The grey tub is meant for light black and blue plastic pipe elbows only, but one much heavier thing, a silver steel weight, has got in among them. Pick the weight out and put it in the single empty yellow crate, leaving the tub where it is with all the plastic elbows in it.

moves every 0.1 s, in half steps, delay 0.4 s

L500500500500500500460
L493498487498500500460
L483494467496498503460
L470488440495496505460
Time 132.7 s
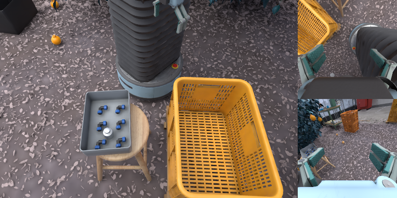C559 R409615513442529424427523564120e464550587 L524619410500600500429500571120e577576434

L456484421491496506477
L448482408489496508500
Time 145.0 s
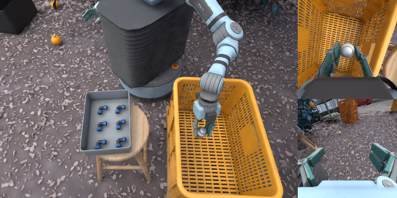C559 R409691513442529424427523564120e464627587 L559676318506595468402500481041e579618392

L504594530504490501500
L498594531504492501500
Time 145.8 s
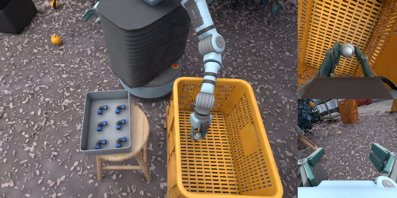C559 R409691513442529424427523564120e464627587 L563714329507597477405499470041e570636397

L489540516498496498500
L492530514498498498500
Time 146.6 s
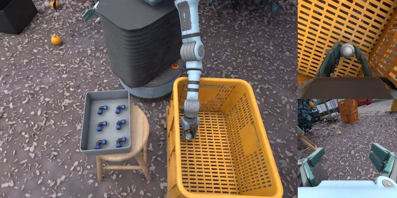C559 R409691513442529424427523564120e464627587 L559739337510597476407500463041e552646399

hold
hold
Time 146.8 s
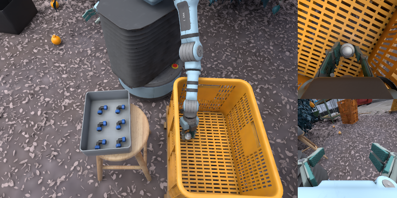C559 R409691513442529424427523564120e464627587 L559740338510596475407500463041e551646398

L500498498
hold
L500498498
hold
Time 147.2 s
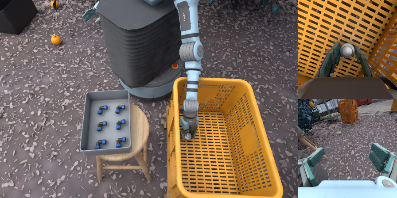C559 R409691513442529424427523564120e464627587 L559740338510596475407500463041e551646399

hold
L500500500500500500531
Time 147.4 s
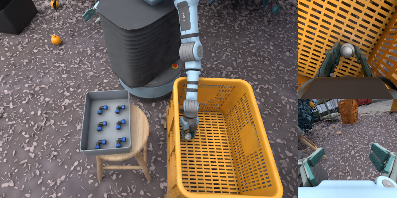C559 R409691513442529424427523564120e464627587 L559740337510596475407500463041e551646398

hold
L500498500
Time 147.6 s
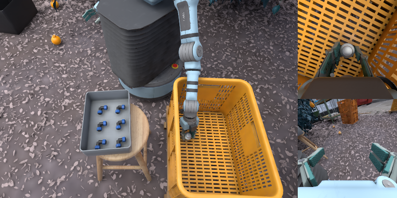C559 R409691513442529424427523564120e464627587 L559740337510596475407500463041e550646398

hold
hold
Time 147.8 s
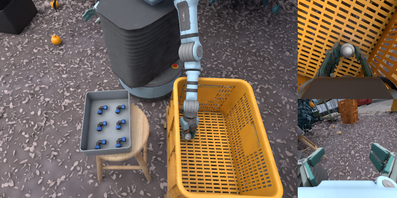C559 R409691513442529424427523564120e464627587 L559740337510596475407500463041e550646398

hold
L502496498
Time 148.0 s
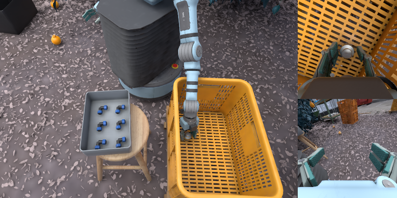C559 R409692513442529424427523564120e464627587 L559740337510596475407500463064e550645397

L506478487
L510456476
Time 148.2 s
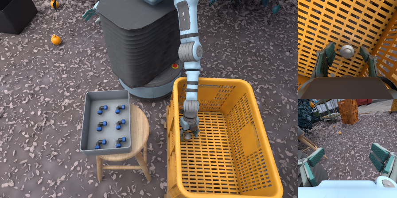C559 R409691513442529424427523564120e464627587 L559740337510596475407500463072e550645397

L514428467
L515410462498500498500
L516398464496498499500
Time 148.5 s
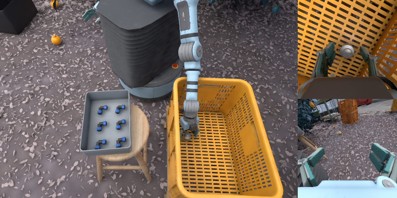C559 R409692513442529424427523564120e464627587 L559739337510596475407500463072e550645397

L514394467496498499500
L510392470493500497500
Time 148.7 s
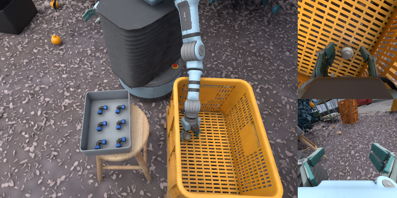C559 R409692513442529424427523564120e464627587 L560735335510596475407500462072e554645398

L509392474493500497500
L507390474493500497500
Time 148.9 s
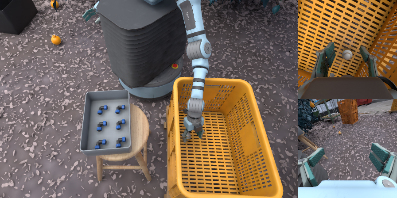C559 R409691513442529424427523564120e464627587 L562726331511596474407500462072e561643399

L506388477495498497500
L504388479495498497500
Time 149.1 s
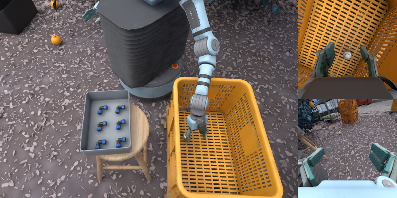C559 R409691513442529424427523564120e464627587 L563714327512595472408500461072e568639398

L502386479494498499500
L501390482493498497500
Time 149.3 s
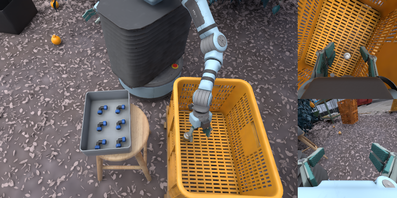C559 R409692513442529424427523564120e464627587 L564703324513594470408500461072e573633397

L501398484495498497500
L501416485
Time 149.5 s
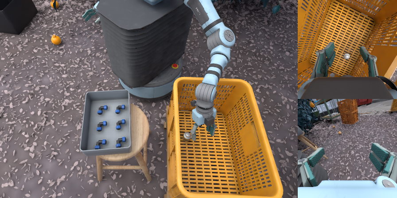C559 R409691513442529424427523564120e464627587 L564691322514594468408501461072e578626395

L502440489498500498500
L501468494
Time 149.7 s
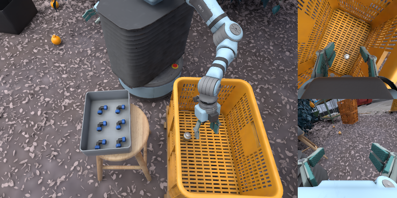C559 R409692513442529424427523564120e464627587 L565679320515593465408500460072e581618394

hold
L500498500
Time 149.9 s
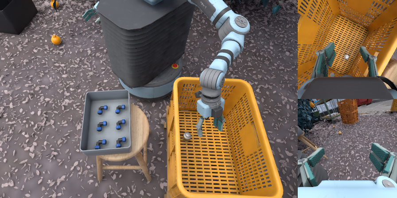C559 R409692513442529424427523564120e464627587 L564669318517592463409501459072e583610392

hold
hold
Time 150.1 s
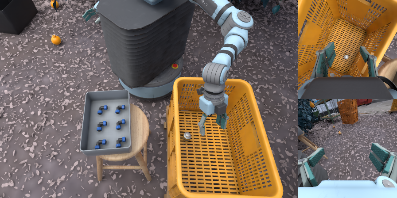C559 R409692513442529424427523564120e464627587 L565662317517591463409501459072e583606391

hold
L500500500
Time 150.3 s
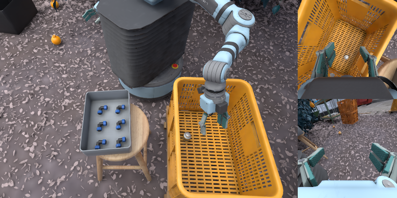C559 R409692513442529424427523564120e464627587 L565660317518591463409501459072e583605391

hold
hold
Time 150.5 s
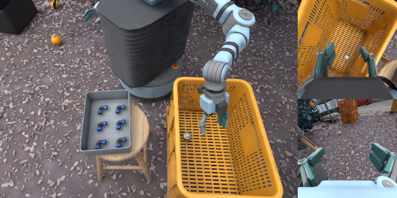C559 R409691513442529424427523564120e464627587 L565660317518591463409501459072e583605391

hold
hold
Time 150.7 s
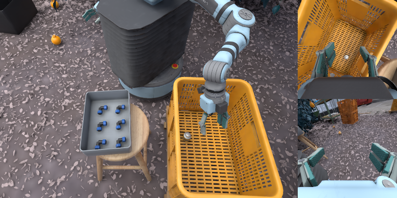C559 R409692513442529424427523564120e464627587 L565660317518591463409501459072e583605391

hold
hold
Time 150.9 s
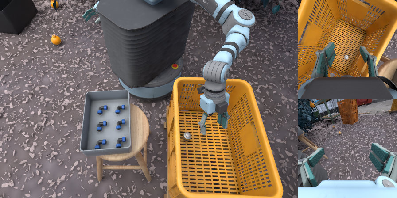C559 R409691513442529424427523564120e464627587 L565660317518591463409501459072e583605391

hold
hold
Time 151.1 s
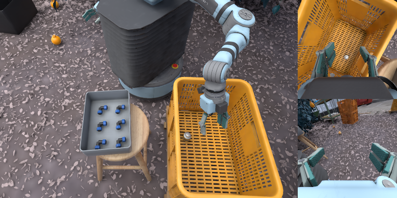C559 R409691513442529424427523564120e464627587 L565660317518591463409501459072e583605391

done
